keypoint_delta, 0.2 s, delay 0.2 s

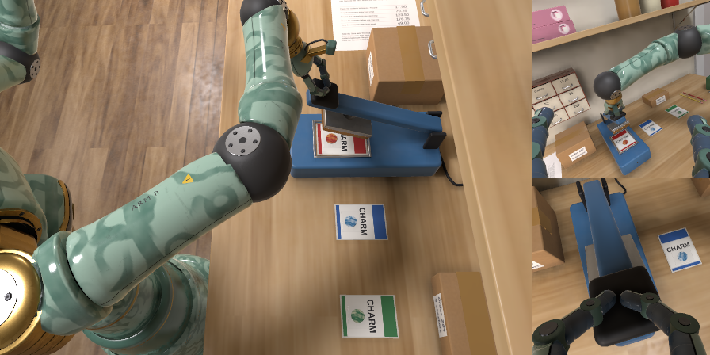R 67 569 427, 55 82 -14, -24 0 -97, 2, tips 0 -9 95, 0 4 94. L -248 366 511, 89 7 -44, -44 31 -84, 83, tips 0 50 96, 0 -49 97. Camera 795, -5 91 42, 100 6 0

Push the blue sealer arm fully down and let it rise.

R486552498487512519479512489t500496502i500511503 L500500500
